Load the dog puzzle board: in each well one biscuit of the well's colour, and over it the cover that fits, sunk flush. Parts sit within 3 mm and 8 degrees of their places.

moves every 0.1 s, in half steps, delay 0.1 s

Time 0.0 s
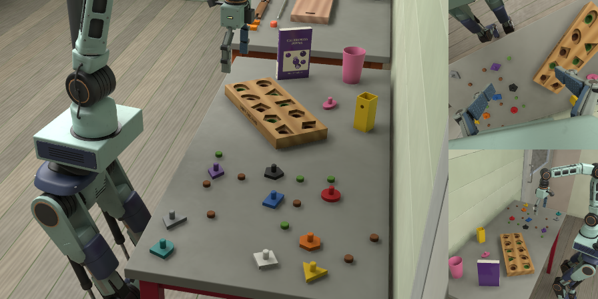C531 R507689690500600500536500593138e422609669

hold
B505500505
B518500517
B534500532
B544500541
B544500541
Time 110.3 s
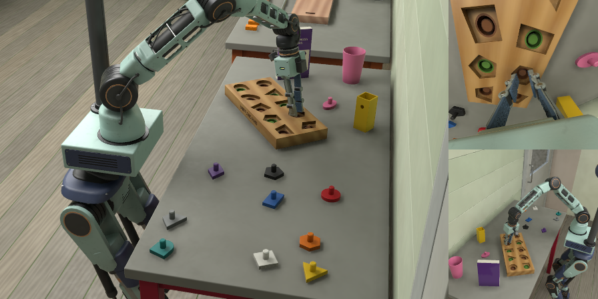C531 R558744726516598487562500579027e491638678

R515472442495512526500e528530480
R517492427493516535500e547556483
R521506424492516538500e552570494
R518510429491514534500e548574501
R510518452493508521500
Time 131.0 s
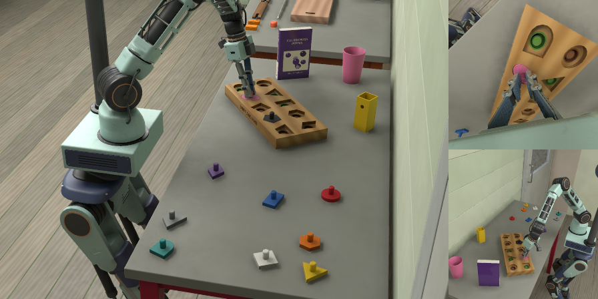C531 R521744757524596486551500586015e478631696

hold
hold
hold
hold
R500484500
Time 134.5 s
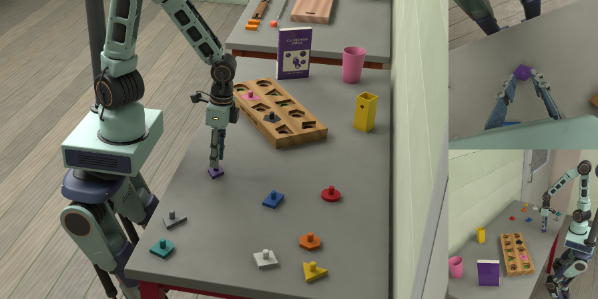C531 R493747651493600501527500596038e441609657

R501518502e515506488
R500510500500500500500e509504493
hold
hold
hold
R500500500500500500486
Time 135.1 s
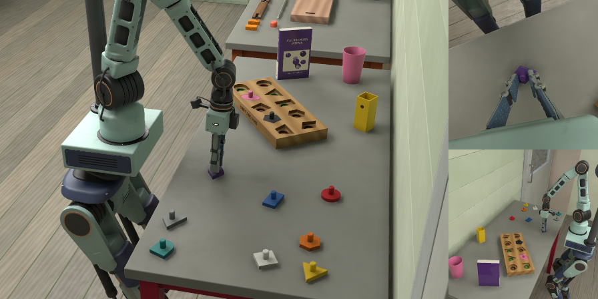C531 R493750651493600502527500596026e444611653

hold
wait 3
R500500500500500500496
hold
hold
R500486500
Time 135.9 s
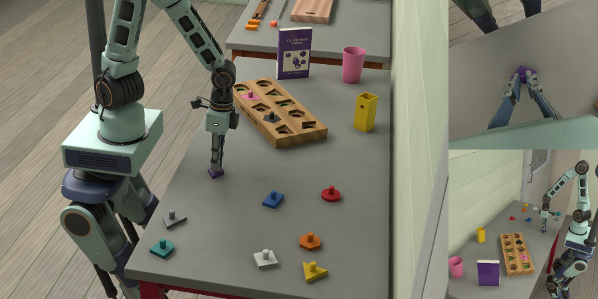C531 R493750651493600502527500596015e444611653

R502468501
R510446508
R524432518500502500500
R550446538500508500500
R576468558501512502500
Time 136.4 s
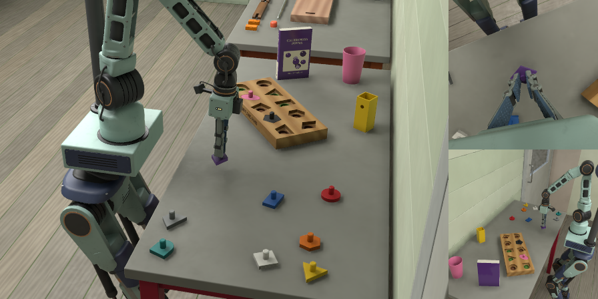C531 R497738654494600501529501596015e437608660

R591488568501516502500
R594498570502518499500
R592500570501518498500
R594500572501520498500
R592502570501520498500
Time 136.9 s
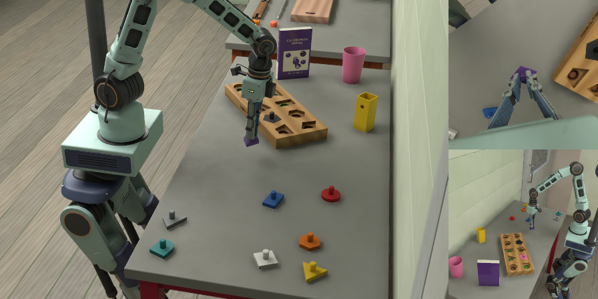C531 R522735672493600502544501590015e455614654

R591502568501520498500
R594500570501520498500
R594500572499520498500
R594500572499518498500
R591500568501516498500
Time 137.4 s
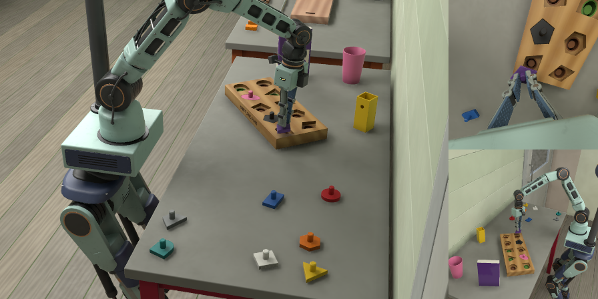C531 R548735692493600503560502580015e478625657

R583502562501514498500e562556531
R571506553501512498500
R547514535
R526516520499502498500
R510510508
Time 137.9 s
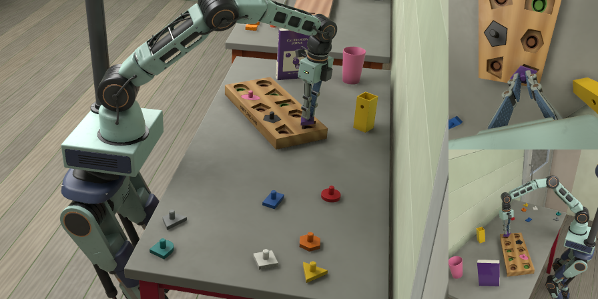C531 R566737705494600504568501573015e494640666

hold
R500500500501500498500
hold
hold
hold
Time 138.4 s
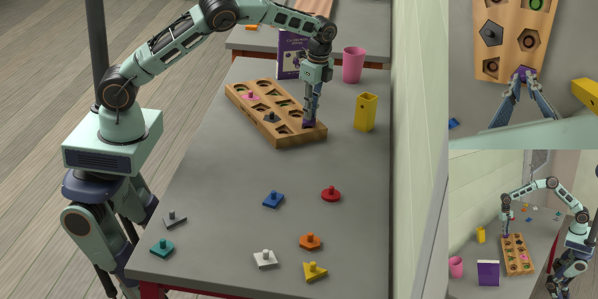C531 R567738706495600504568500573015e495641667

R499504498
R500508500501502502500
R502510499
R502508499
R500508500
R498510501
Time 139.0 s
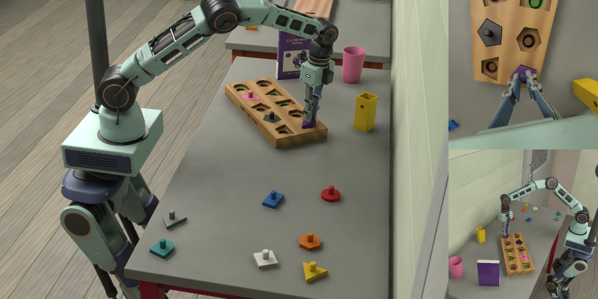C531 R567740706494600505569500573015e496642667

R500510500
R500510500
R500508500
R500508500
hold
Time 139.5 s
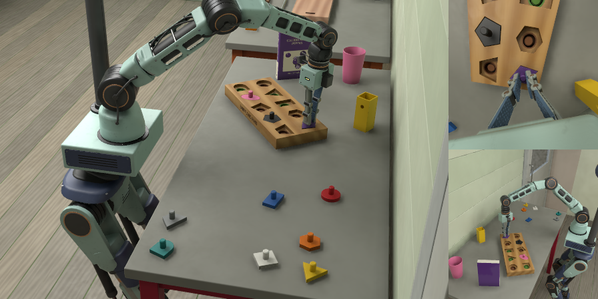C531 R567743706495600505569500573015e496643667

R500502500
hold
hold
R500500500500500500511
hold
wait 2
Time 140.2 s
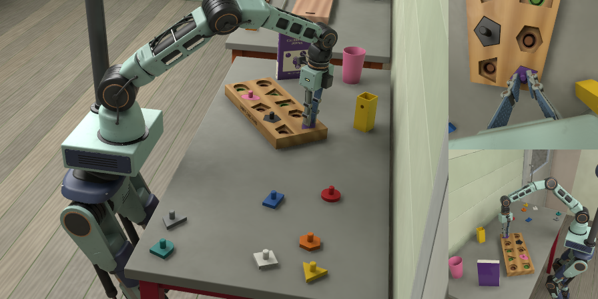C531 R567743706495600505569500573024e496643667

hold
hold
R500484500
R500462500
R500432494500498500500
R500418477500496500512
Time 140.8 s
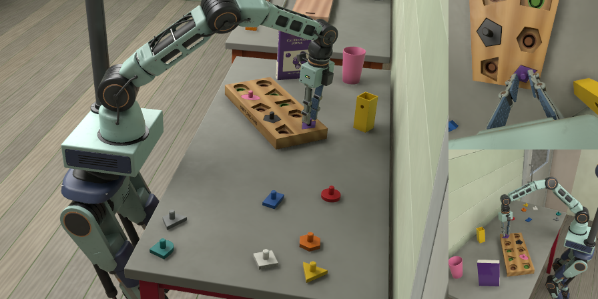C531 R567739706495600505569500573026e495641667

R504438439499492498500
R507470396499488498500e484484448
R510504377498484499500e489494439
R511518373498482499500
R508522378499480498500
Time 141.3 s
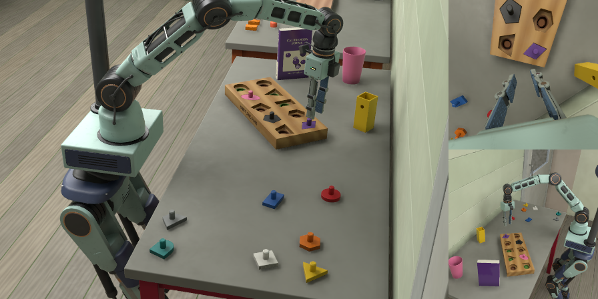C531 R568727686496600503562500579038e490636657

R509524373499478496500
R509524373497478497500
R509522373497478497500
R510520377497480497500
R508522378497482497500e499524444
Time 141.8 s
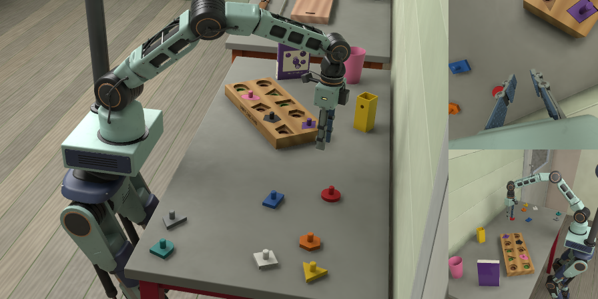C531 R570733651498600502545499590038e488638642

R508524386498484499500e500528448
R508522400498488499500e503528458
R507522428498492499500
R503520460498496499500
R502512485
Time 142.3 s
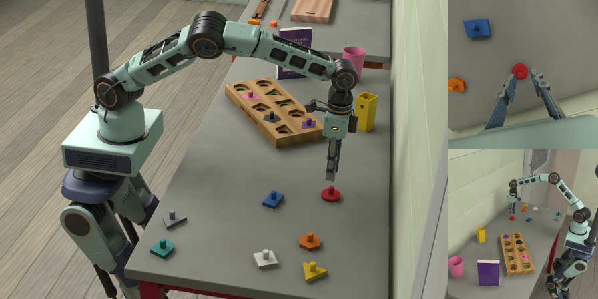C531 R572740623499600500532500595038e488645630

R501504496
hold
hold
R500512500
R500524500
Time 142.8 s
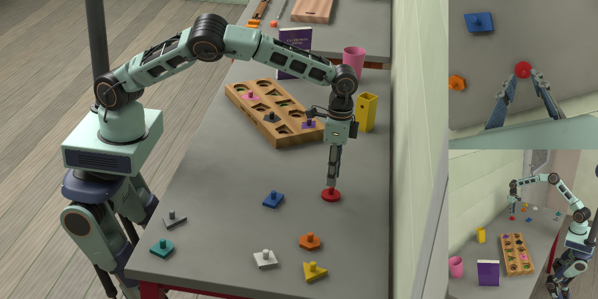C531 R572741621500600499532501595038e489646629

R498534501
R499534502500500500488
R501528502
R502518499
R500508500
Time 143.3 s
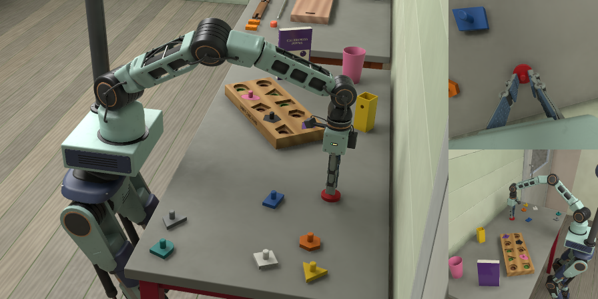C531 R572749621500600499532501595026e490648628

R498504501
hold
hold
R500500500500500500486
hold
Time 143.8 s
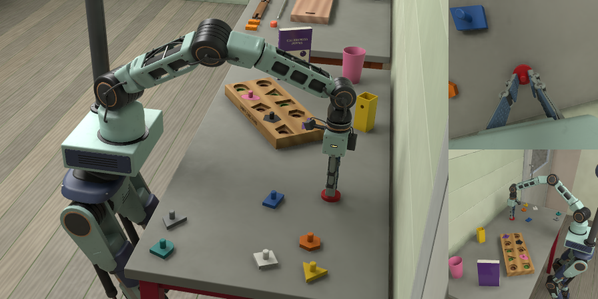C531 R572750621500600499532501595026e490649628

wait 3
R500500500500500500496
hold
hold
R500482500
R501462502
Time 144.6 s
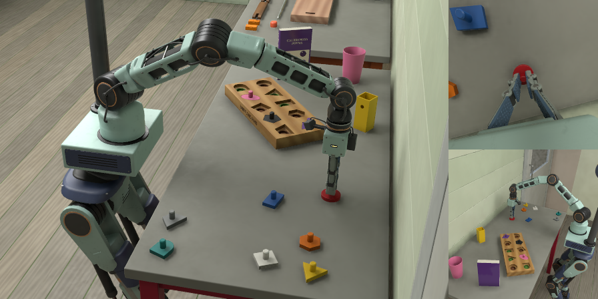C531 R572750621500600499532501595015e490649628

R496438516
R492430538
R483444573
R475474604e479460537
R472492618
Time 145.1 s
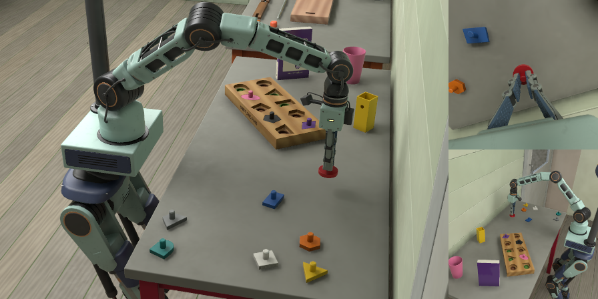C531 R570736632500600499532501595015e486640633

R471498620
R471500620
R472500618
R472500618
R471500620e499488542
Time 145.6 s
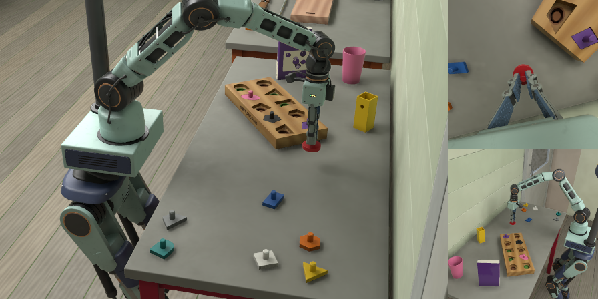C531 R562735665500600499532501595015e483632646

R471500620e501490541
R474500617e504494545
R473500620e505498548
R471500620e506502550
R472500616
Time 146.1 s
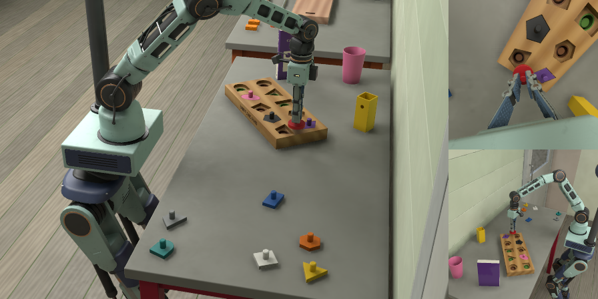C531 R554735699500600499532501595015e484630659

R474500617502500499500
R473500621
R473502620
R472500618
R471500620
